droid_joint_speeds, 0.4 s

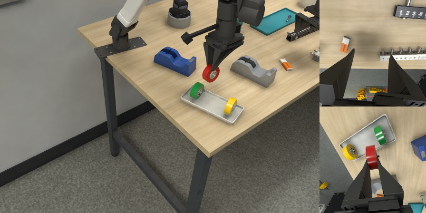R joints 24 31 62 82 91 -73, 454 -171 135, 9 2 -100, -99 -13 -9, 18. L joints 1 21 80 76 90 -2, 393 296 114, 3 -1 -100, 5 100 -1, 75. Camera 1058 -702 724, -62 37 -70, 48 88 4

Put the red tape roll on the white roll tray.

[-0.06, 0.29, -0.12, -0.08, -0.04, -0.67, 0.82, 0.00, 0.00, 0.00, 0.00, 0.00, 0.00, 0.00]
